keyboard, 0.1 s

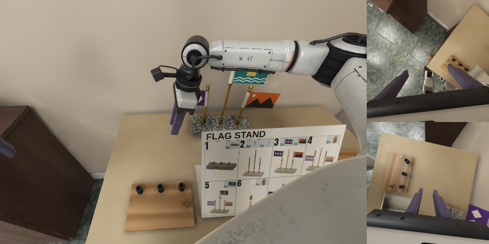R -31 408 371, -24 97 -2, -12 0 99, 34. L -351 231 106, 0 100 1, 66 -1 75, 128. Base. Head -28 46. Camera 602, 0 72 69, 100 0 0

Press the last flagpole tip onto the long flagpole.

R> a9 f15 s15 q1 l1
